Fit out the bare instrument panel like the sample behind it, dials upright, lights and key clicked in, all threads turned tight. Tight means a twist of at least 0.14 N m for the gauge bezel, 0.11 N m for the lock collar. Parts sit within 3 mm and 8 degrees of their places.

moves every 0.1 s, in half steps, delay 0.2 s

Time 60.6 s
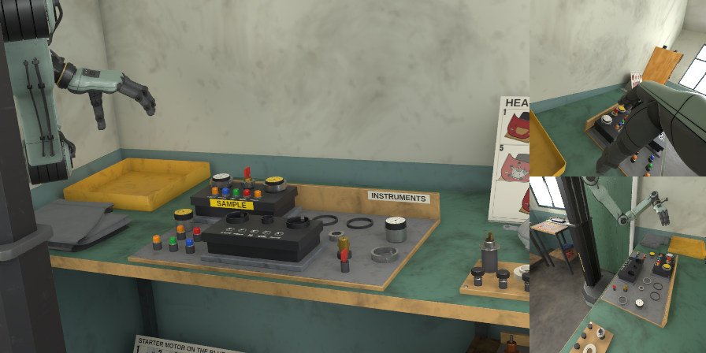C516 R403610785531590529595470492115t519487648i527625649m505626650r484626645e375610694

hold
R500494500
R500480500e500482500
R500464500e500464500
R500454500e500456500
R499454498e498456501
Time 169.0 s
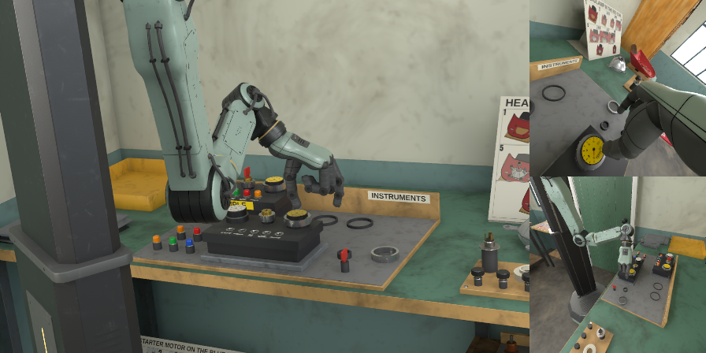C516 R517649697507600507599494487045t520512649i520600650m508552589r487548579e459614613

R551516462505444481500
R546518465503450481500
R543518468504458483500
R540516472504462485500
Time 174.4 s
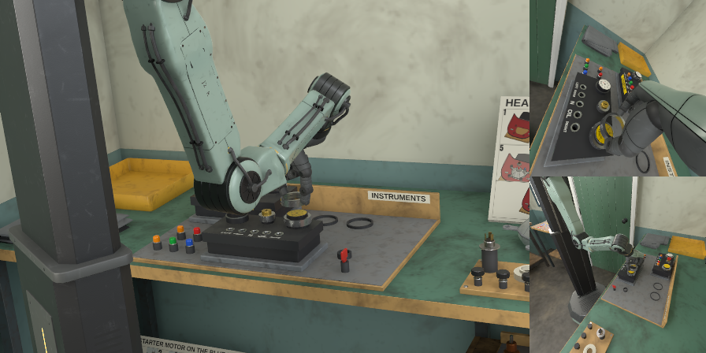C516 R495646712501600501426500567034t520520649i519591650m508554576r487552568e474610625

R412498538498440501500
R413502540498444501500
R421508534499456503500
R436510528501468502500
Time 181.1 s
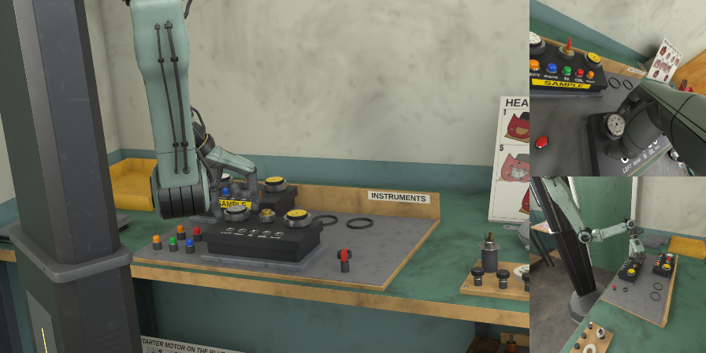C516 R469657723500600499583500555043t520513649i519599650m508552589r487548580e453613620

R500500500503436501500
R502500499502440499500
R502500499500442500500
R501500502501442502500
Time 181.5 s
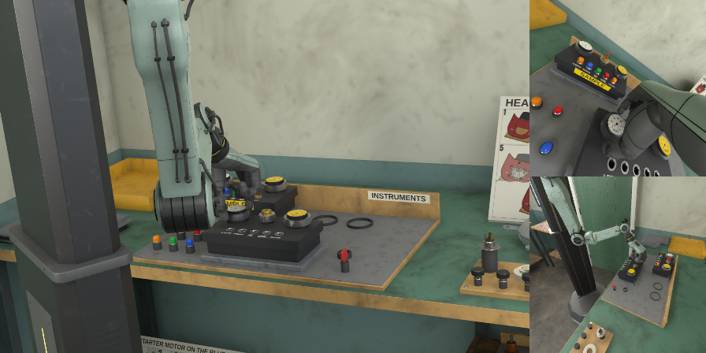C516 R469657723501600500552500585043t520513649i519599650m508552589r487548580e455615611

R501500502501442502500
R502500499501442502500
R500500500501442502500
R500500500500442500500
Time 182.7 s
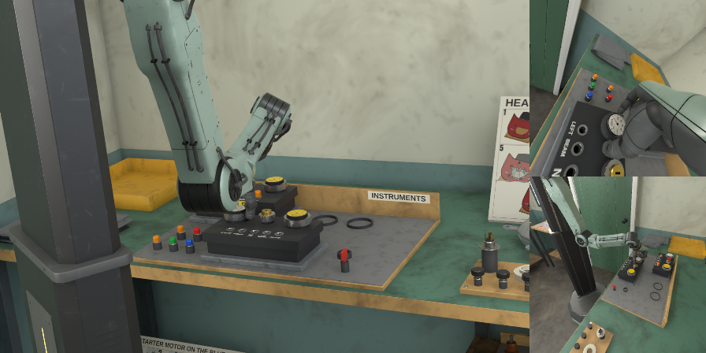C516 R469657724500600500420500561043t520513649i519599650m508552589r487548580e467610629

R500500500498410501500
R500500500497414499500t500503500i500497500
R497500499499428498500t500506500i500495500
R497500499499448498500t500505500i500495500
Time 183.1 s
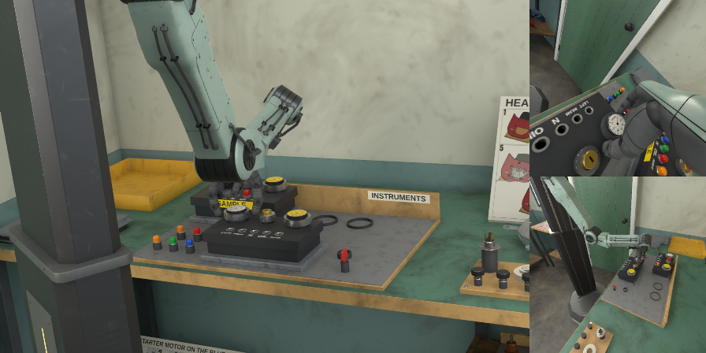C516 R469657724500600501400500492041t520514649i519598650m508552589r487548580e472601648

R499498498497476499500t499504500i500495500
R499498498497504499500t499504500i500495500
R502500499500532500500t500501500i500498500
R502500499500556500500t501509499i501492499m500500498r500500498
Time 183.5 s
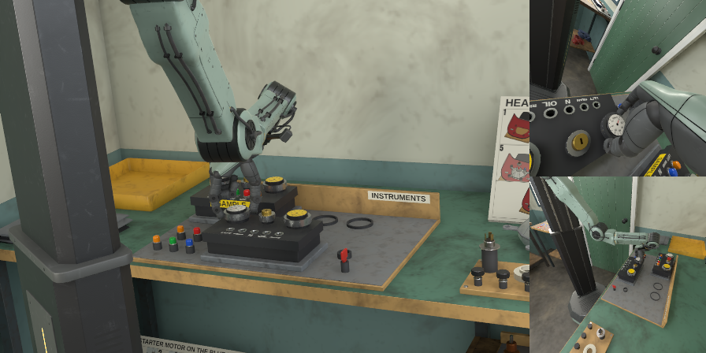C516 R469657724500600500402500481035t519518649i519593650m508552589r487548580e472597653

R502502499500574500500t502516498i502485498m500500496r500500496
R500502500500586500500t502518497i502481497
R500500500500590500500t502520497i502479497m500500496r500500496
R499500498502590499500m500500496r500500497
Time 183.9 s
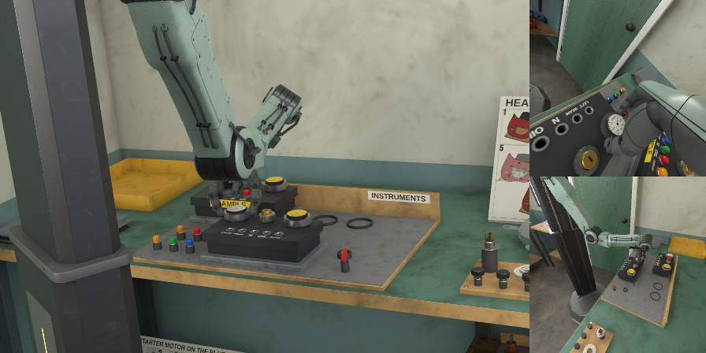C516 R469657724500600499405500530033t519520649i519592650m508552586r487548576e470605639

R501500497502584499500m500500496r500500497
R501500497502578499500m500500496r500501497
R500500500502574499500
R500500500502568499500m500500496r500501497
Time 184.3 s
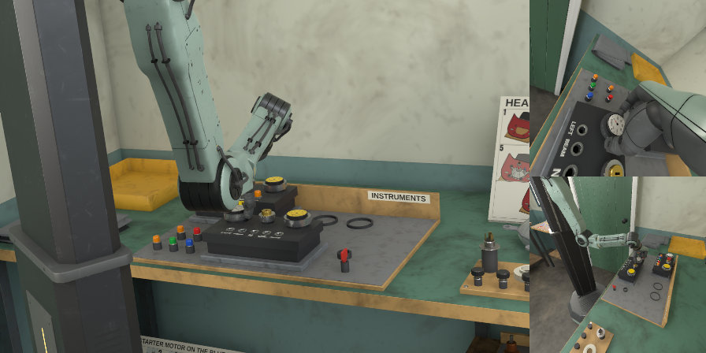C516 R469657724500600499442500581032t519520649i519592650m508552581r487549572e463612622

R499500498502564499500
R499500498502562499500t502519497i503481497m500501497r500501497
R500500500499560498500
R500500500499558498500
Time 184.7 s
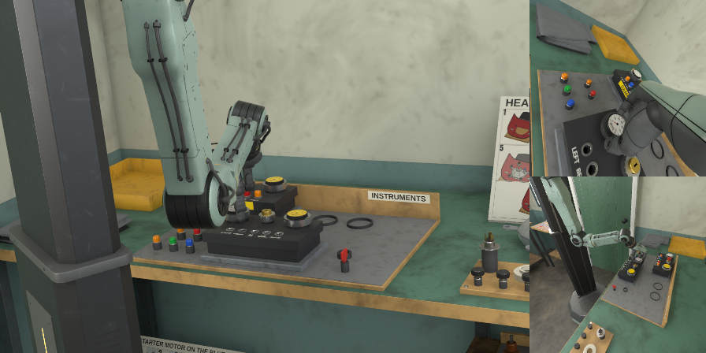C516 R469657724499600500494500600033t519520649i519591650m508553576r487550569e458614612

R499500498501558497500t502518497i502482497m500501500r499502499
R499500498502558499500
R500500500500558500500
R500500500499558498500
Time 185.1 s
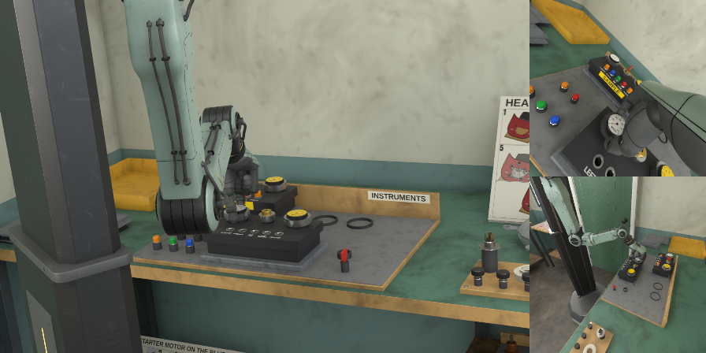C516 R469657723499600500538500593033t519520649i519591650m508554576r486552567e456615609

R500500500499560498500
R500500500500562500500
R498500501498566501500
R498500501497570499500
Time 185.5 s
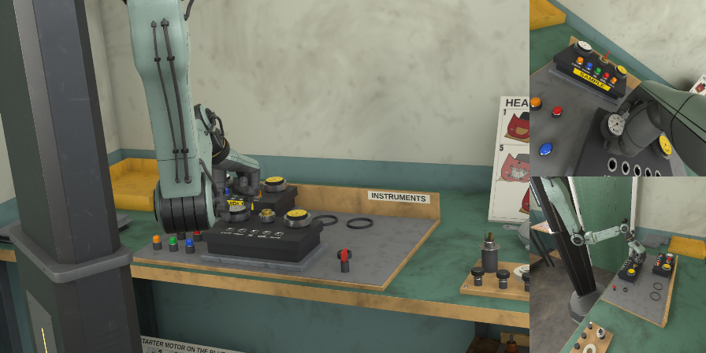C516 R469658723500600501571500570033t520520649i519591650m508554576r486552567e454614614

R498500501497576499500
R500500500500580500500
R500500500500576500500t500508499i501491499
R500500500498564501500t501500500i500501500
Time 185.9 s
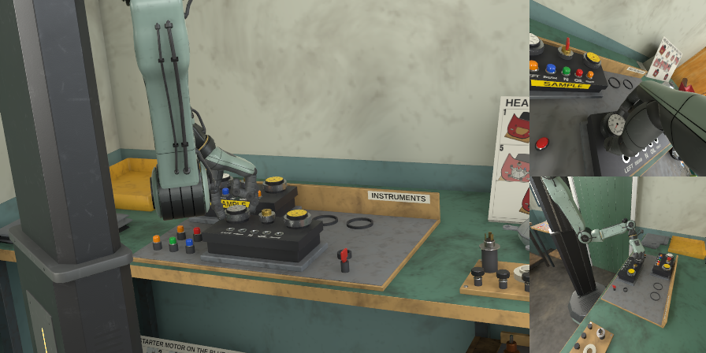C516 R469658723500600501599500513034t520520649i519591650m508554576r486552567e451611627

R500500500496542502500t500499500
R500500500498518501500i500501500
Rt501500500
R500500500498500501500t500499500i500501500
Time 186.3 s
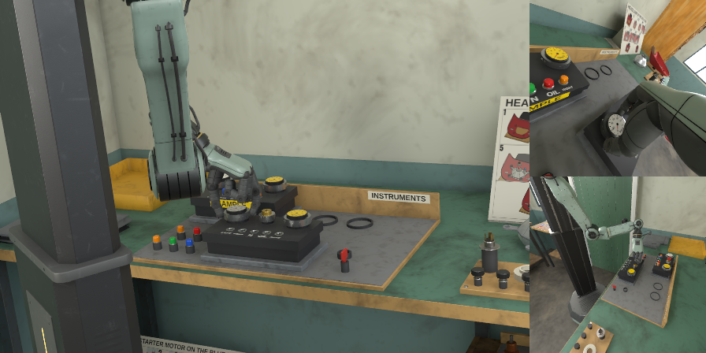C516 R469658723500600501599500487037t519518649i519593650m508554576r486552567e449607637

Rt500495500i500505500m500500501r500499501
Rt500493500i500508500m500499506r500498506
Rt500496500i500505500m500500507r501497508
Rm500500507r501497508
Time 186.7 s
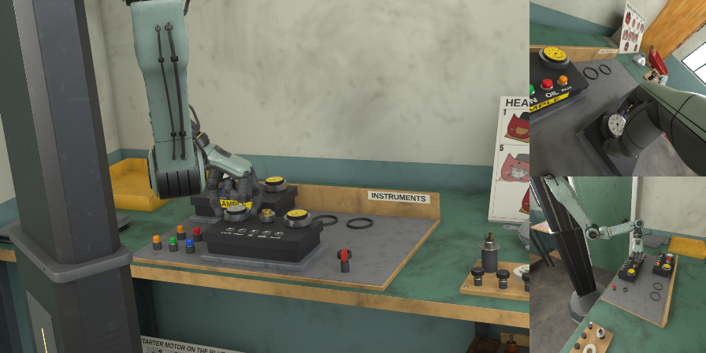C516 R469658723500600500599500487043t519514649i519598650m508554578r486551569e449607638

R499500498500486500500t500501500m500500507r500499506
R500500500500462500500m500499506r500500504
R500500500500440500500
R502500499500426500500i500499500
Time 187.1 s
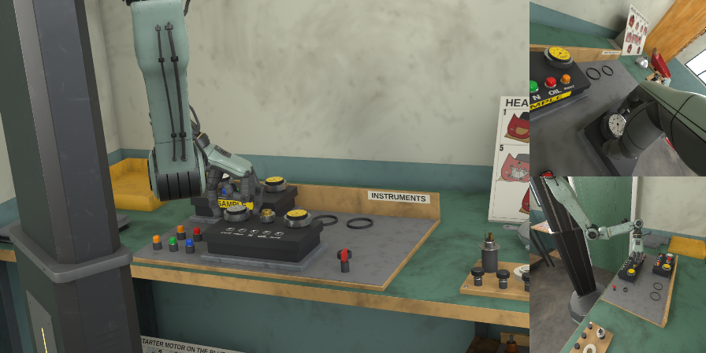C516 R469658724500600499600500507044t519513649i519600650m508553588r486549579e450609634

R501500497502420499500m500500501r500500501
R501500497503422501500
R500500500503428501500
R501500502502432499500
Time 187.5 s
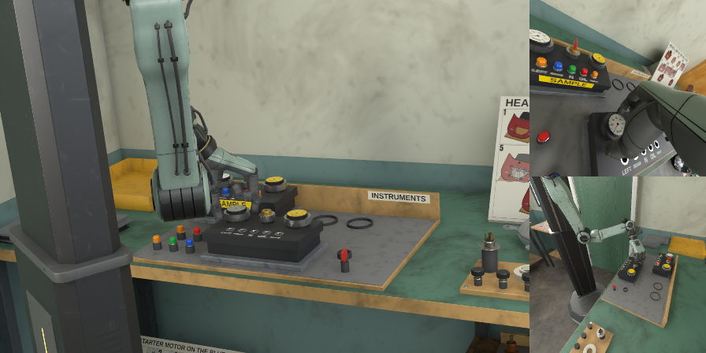C516 R469658723500600499583501555044t519513649i519599650m508553589r487549580e453613619

R500500500502436499500
R500500500501440502500
R500498500501442502500
R500498500503442501500
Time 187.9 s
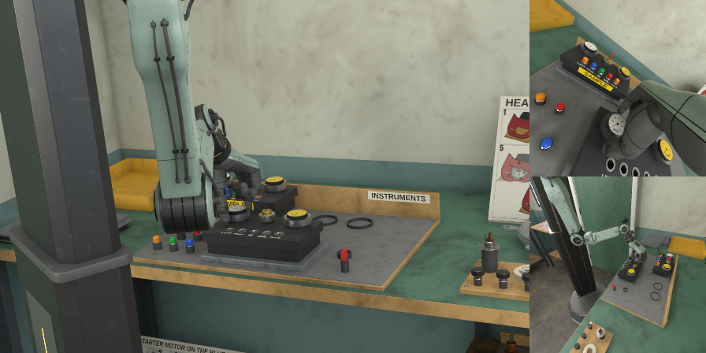C516 R469658723500600499547501588044t519513649i519599650m508553590r487549580e455615610

R501500502503442501500
R503500501500442500500
R503500501500442500500
R500500500500442500500
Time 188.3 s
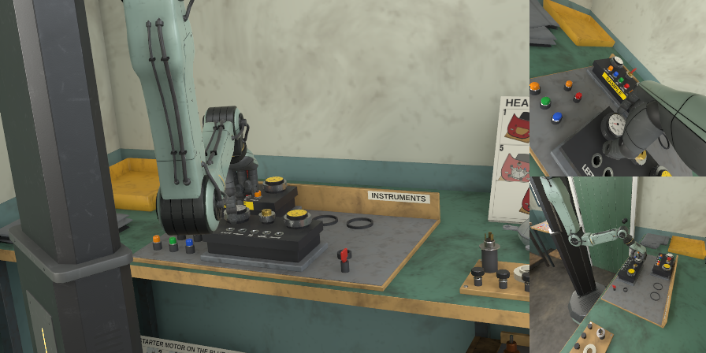C516 R469658724500600500504500600044t519513649i519599650m508553590r487549580e457615610

R500500500498440501500
R500500500498438501500
R500500500500432500500
R500500500500428500500
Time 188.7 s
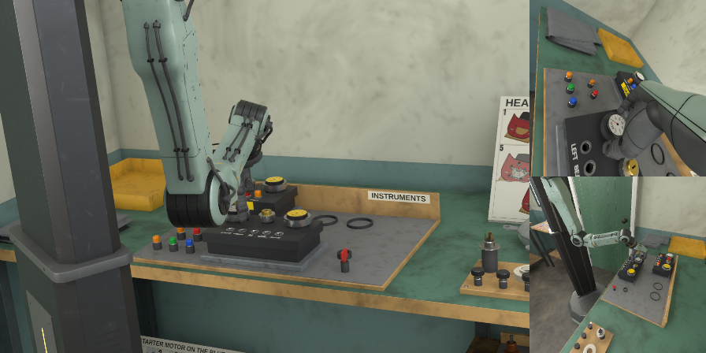C516 R469658724501600500453500588044t519513649i519599650m508553590r487549580e461613617

R500500500498424501500
R500500500498418501500
R501500502498414501500
R501500502497410499500
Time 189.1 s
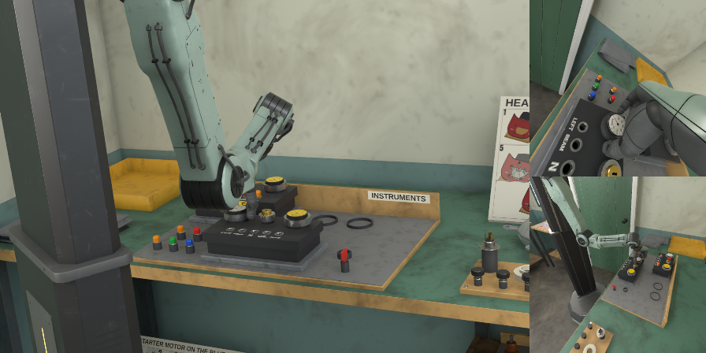C516 R469658724500600501415500553044t519513649i519599650m508553590r487549580e467609631

R500500500497410499500t500501500i500499500
R499498498497422499500t500505500i500495500
R499498498497440499500t500508500i500492500
R499498498497466499500t500504500i500495500
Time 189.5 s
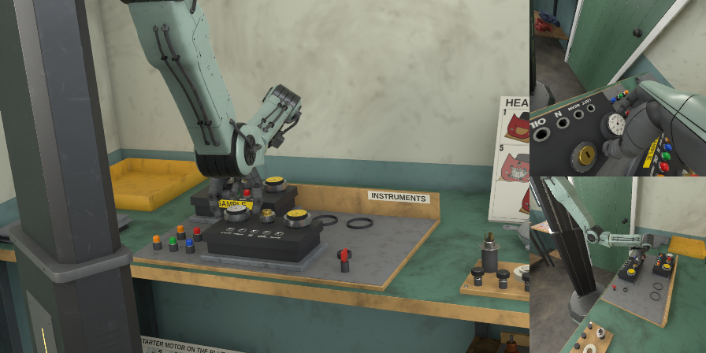C516 R469658724500600501401500485040t519516649i519596650m508553590r487549580e472600650

R500500500498492501500t500504500i500495500
R500500500500522500500t500504499i501494499
R502500499499546498500t502519497i503481497m500500497r500500497
R502502499500568500500t502531493i504469493m500499496r500500496
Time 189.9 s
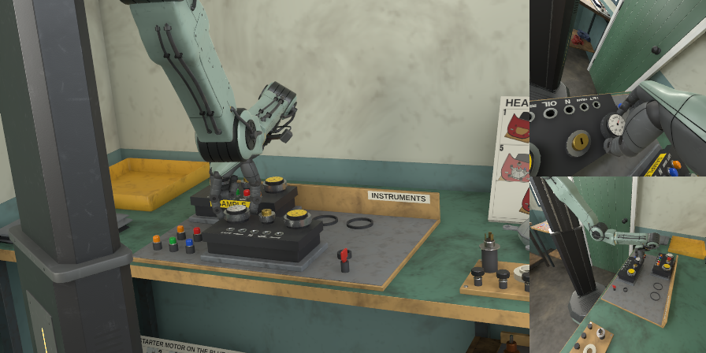C516 R469657724500600500402500483035t519519649i519593650m508553590r487549580e472598652

R502500499500584500500t503535491i505465490
R501500497500590500500t503536491i505464490m500500496r500500497
R499500498502590499500t503534492i505465491m500500496r500500497
R500500500502586499500t503531493i505468492m500500496r500500497
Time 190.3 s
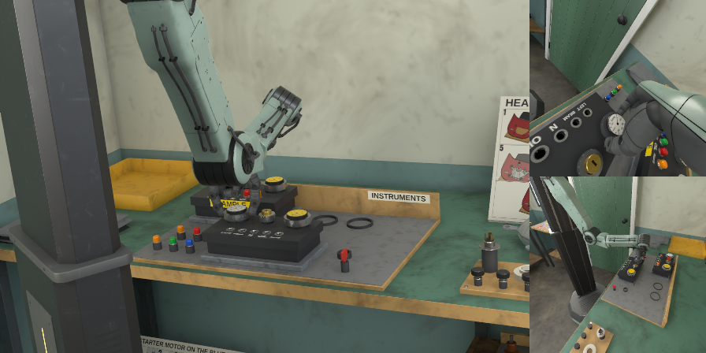C516 R469658724500600499412500548032t519521649i519591650m508552584r487549575e469607636

R502500499502580499500t503527494i504472494m500500496r500501497
R501500497502576499500t502522496i503477496m500500496r500501497
R499500498502572499500t502519497i502481497m500500496r500501497
R500500500502566499500t501517497i502482497m500501497r500501497
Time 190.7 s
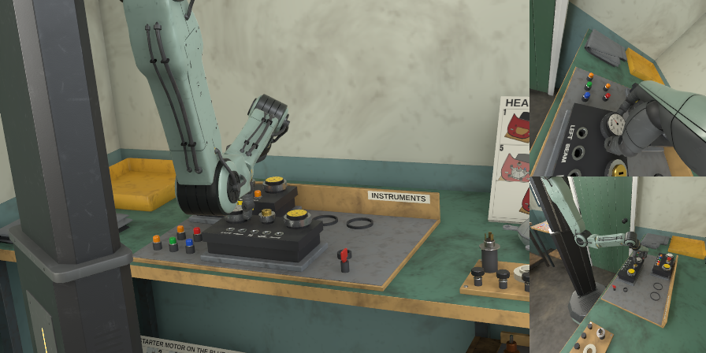C516 R469658724500600499455501589032t519520649i519592650m508552579r487550571e462613620

R500500500502562499500t501516497i502483497m500501498r500501497
R500500500502560499500t501515498m500502498r500501498
R500500500500558500500t502519497i503480497m500501499r500501499
R499500498500556500500t502523496i503477496
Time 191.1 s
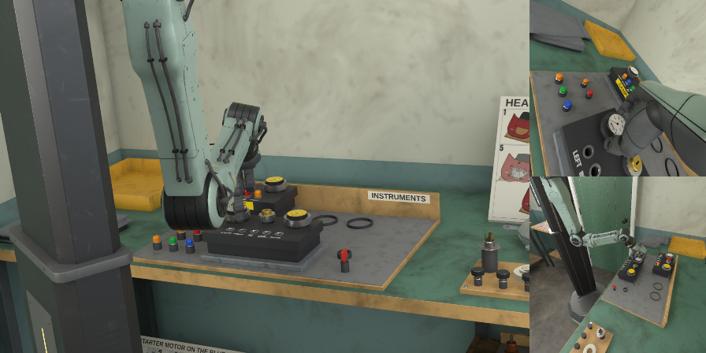C516 R469658724500600500495500600033t519520649i519591650m508554576r487551568e458614611

R499500498499558498500t502525495i503476495
R499500498499558498500
R500500500500558500500t502523496
R500500500500560500500t502522496i504477495
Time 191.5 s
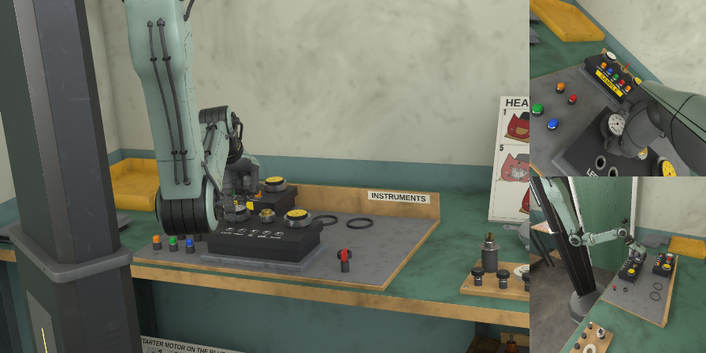C516 R469658723500600500543500590033t520520649i519591650m508554576r486552567e456615609

R500500500499562498500
R500500500500566500500t502521496i503479496
R500500500500568500500t503524496i502476495
R500500500498574501500t505527495i502474494
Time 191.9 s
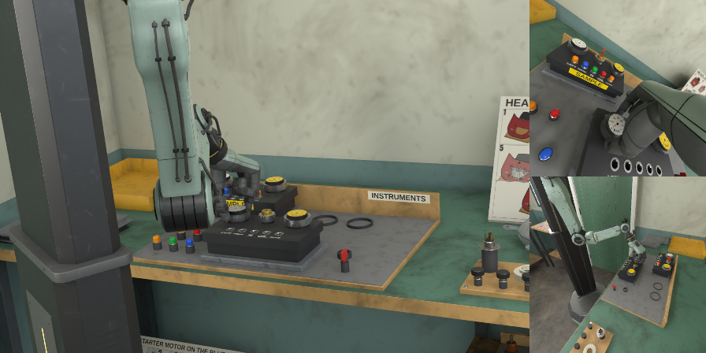C516 R469658723500600501581500559034t517520648i521591650m508554576r486552567e454614615

R499500498498580501500t507528495i503473494
R498500501500580500500t509527495i503475494
R496500506500570500500t513524496i502477495
R496498511500554500500t516521497i501481496
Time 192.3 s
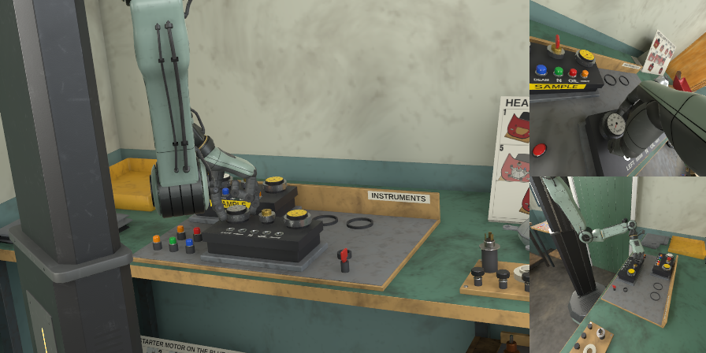C516 R470658722500600500599500512031t510522648i520589650m508554576r486552567e451610629

R498498510498528501500t517517498i501485497
Rt516515498i501487498
hold
Rt515518498i501484498
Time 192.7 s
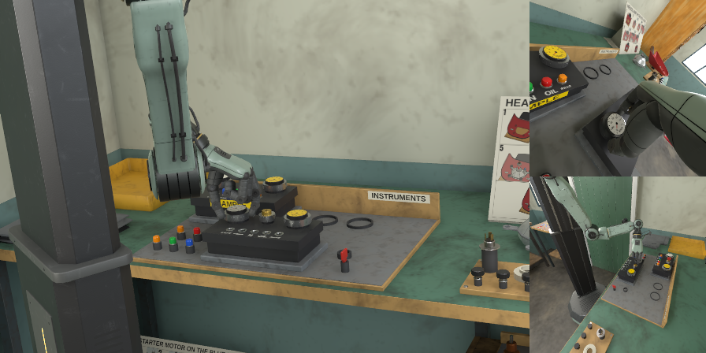C516 R469658722501600500599499488033t513520648i520591650m508554576r486552567e449607637

Rt509512499i500489498
R500498509t501503500i500498500
Rt499500500i501501500
Rt499499500i501501500
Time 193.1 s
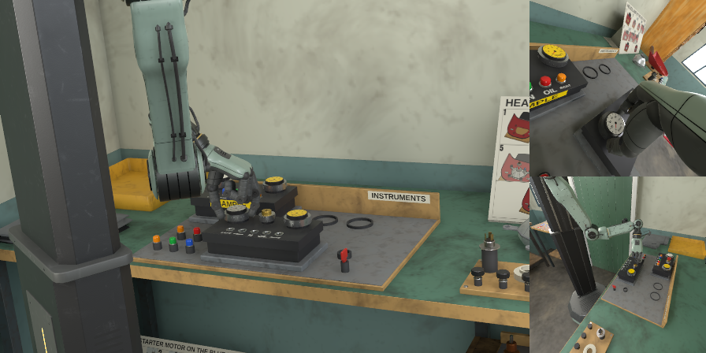C516 R469658722501600500599499488033t514520648i519591650m508554576r486552567e449607637

Ri501500500
Rt500499500i500501500
Rt501497500i500503500
Rt504492500i500508500m500499505r500498504
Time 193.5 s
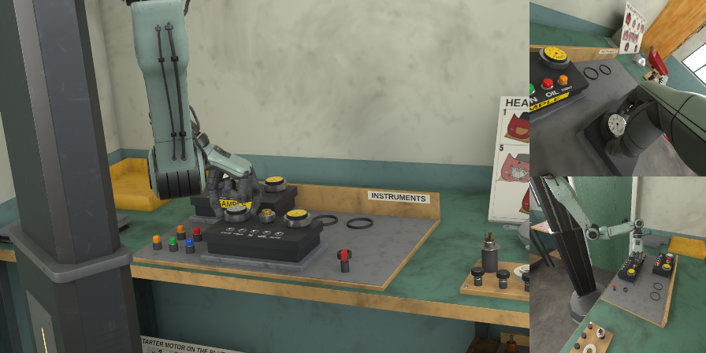C516 R469658723500600500599500487037t513518648i520594650m508554576r486552567e449607638

Rt505494500i500506500m500498509r500499506
Ri500503500m500498509r500499506
R500496500t503500500m500500507r500499507
R500488500m500500505r500499506
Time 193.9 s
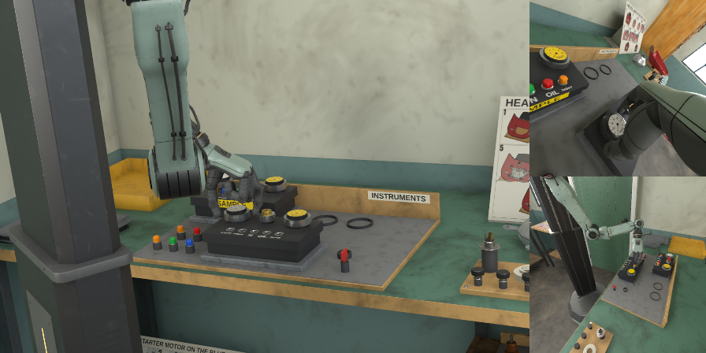C516 R469658723500600500599500488045t518512648i520600650m508552585r487550574e449607638

R505478498r500499505
R519468489500496500500m500500502
R539464479500488500500
R567474464500478500500
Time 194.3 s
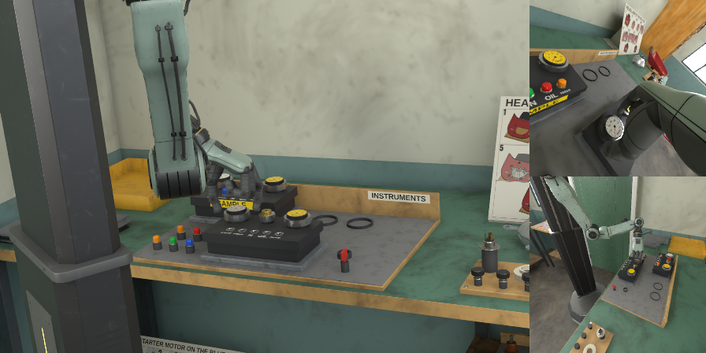C516 R472652722500600500600500490045t519512648i520600650m508552589r487549580e450607637

R589488455500470500500
R597496451500466500500
R595504452499466498500
R586516456501470497500
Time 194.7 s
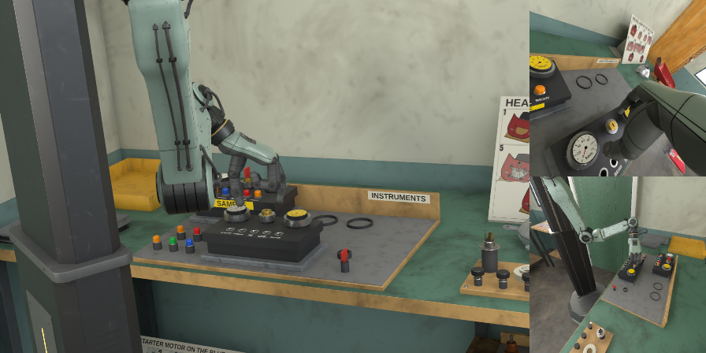C516 R489649713499600500599501510045t519512648i520600650m508552589r487549580e456612623

R567526464501478497500
R537532480
R511532495
R499524503502500499500
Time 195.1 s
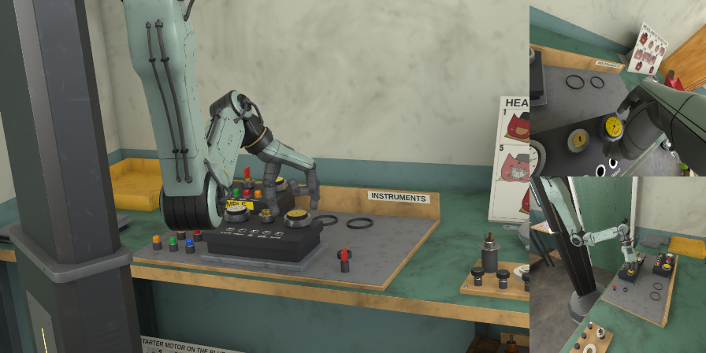C516 R503654706500600500596500526045t519512648i520600650m508552589r487549580e458614611

R498514501t501503500i500498500
R500506500500500500500t501507500i500494500
Rt500506500i500491500
Rt500505500i500495500
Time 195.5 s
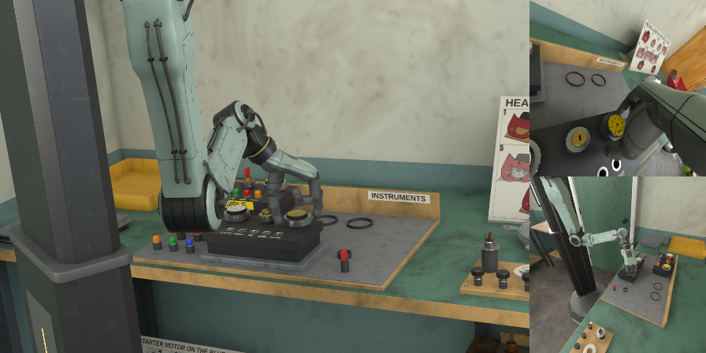C516 R503658706500600500596500527041t520515648i520597650m508552589r487549580e458615611

Rt500499500i500495500
Rt500509499i501491499m500500499r500500499
Rt501522497i502478496m500500497r500500496
Rt503535492i505467491m500500496
Rt503535492i505467491m500500496r500500496
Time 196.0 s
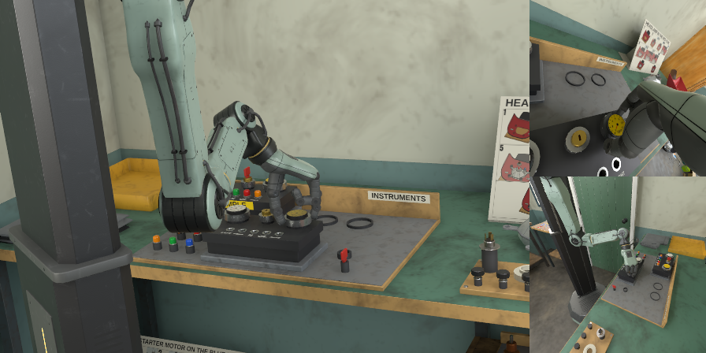C516 R503658706500600500596500526034t519519648i520591650m508552588r487549578e458615611

R500500500500504500500t504537491i505465490m500500496r500500497
R500500500500518500500m500500496r500500497
R500500500500532500500t504535492i504466491m500500496r500500497
R500500500500536500500t505532493i502469492m500500496r500501497
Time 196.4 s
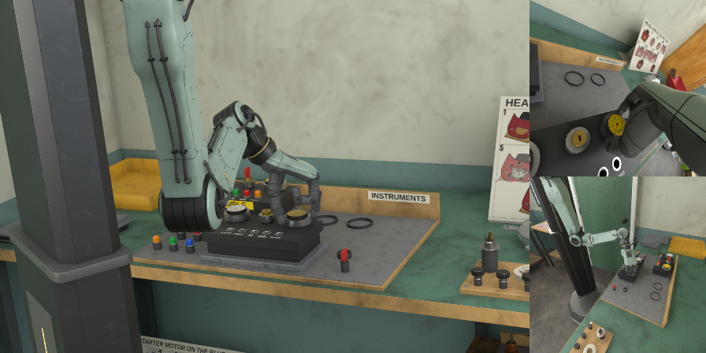C516 R503658706500600500598500521032t518520648i521591650m508552583r487549574e458614612

R498500501500536500500t508529494i502472493m500500496r500501497
R498500501500532500500t510525496i502476495m500500497r500501497
R499500503500526500500t512521497i502480496m500501497r500501497
R500500504500516500500t512518498i500483497
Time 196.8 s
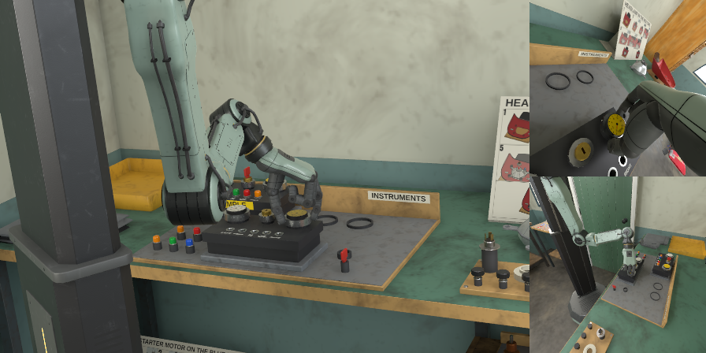C516 R503658705500600500600500495032t513520648i521590650m508552578r487550570e458613619

Rt512518498i500484497m500501499r500502499
Rt509520497i501482497
Rt508522496i501480496
R500500500498508501500t508524496i502478496
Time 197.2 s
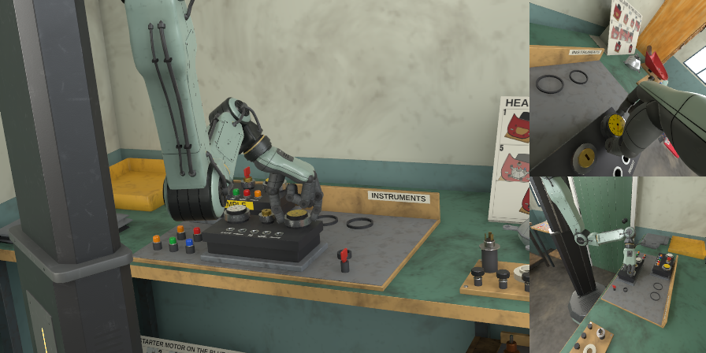C516 R503658706500600500599500489034t518519649i520591650m508554576r487552568e459613621

R498500501498528501500t508525495i502477495
R498500501500544500500t508526495
R499500498500550500500t509527495i502475495
R501498502500544500500
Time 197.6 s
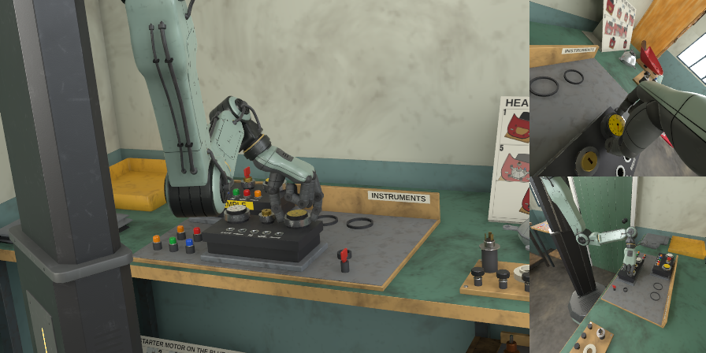C516 R503658705500600500595500468033t516520648i520591650m508554576r487552568e459611626

R502498505500524500500t511525495i502477495
R502498505500508500500t512524496
hold
Rt508523496i502479496
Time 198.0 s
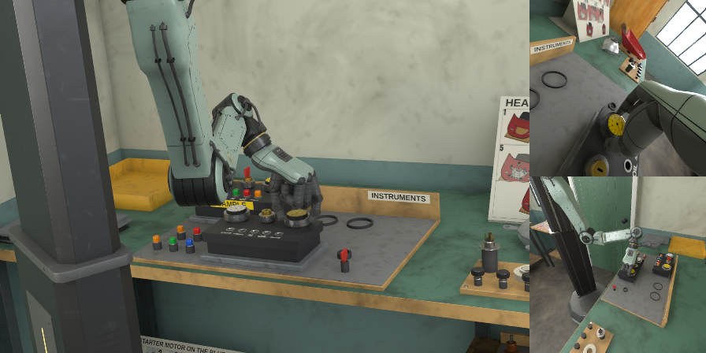C516 R503658706500600500589500455033t519520648i519591650m508554576r487552568e460610631

Rt505515498i502486498
Rt500504500i500497500
R501498502t499500500i500501500
Rt500499500
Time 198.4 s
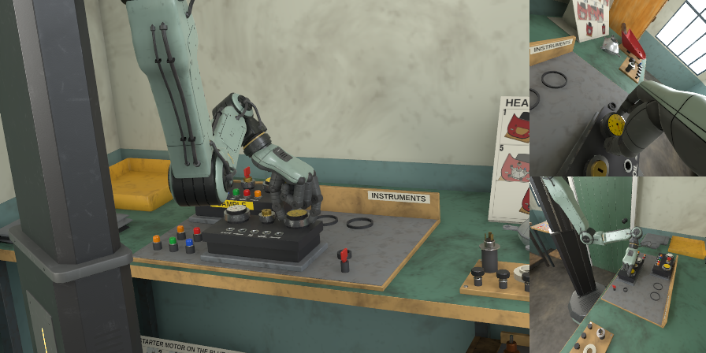C516 R503658706500600500589500455034t519519649i519591650m508554576r487552568e460610631

hold
Rt501499500i500501500
Rt501497500i500503500
Rt501493500i500508500m500499505r500498504
Rt501494500i501506500m500498508r500499506
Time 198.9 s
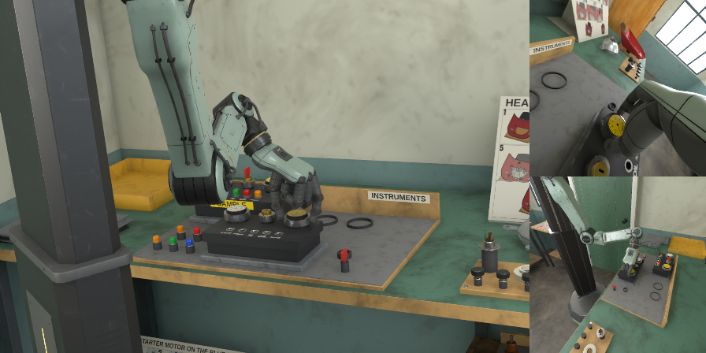C516 R503657706500600500589500454037t518517649i519594650m508554576r487552568e460609632

Rt501497500m500498509r500499506
R500498500m500500507r500499506
R500490500t500501500m500501505r500498505
R496478502500498500500t500504500i500498500m500501504r500498505
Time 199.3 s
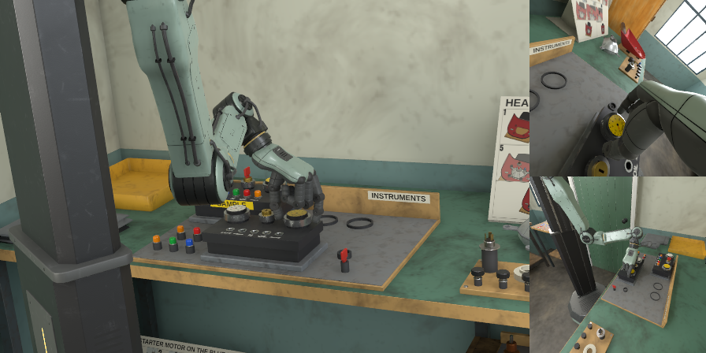C516 R503657706500600500589500454045t520511649i520600650m508551585r487550574e460609632

R487462506500492500500t500507500i500494500
R473454512503480501500t500510500i500491500
R449468522507460501500t500511500i500490500
R430486530510444498500t500511500i500489500
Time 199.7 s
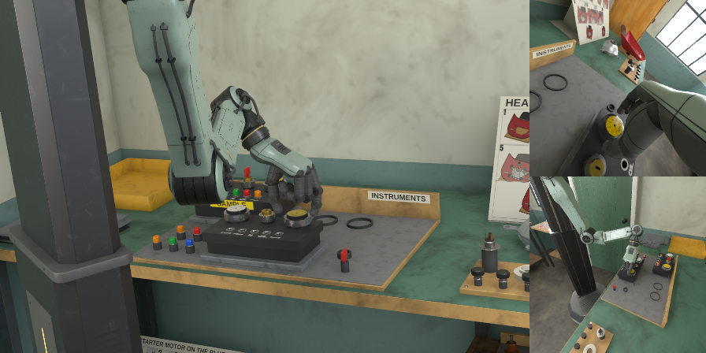C516 R501651707500600501591500458039t520516649i520596650m508552589r487548580e459610631

R425496533512436497500t500510500i501489500
R427502532512432497500t500509500i500493500
R432506530514428496500t500503500i500495500
R435508531515428495500t500503500i500496500
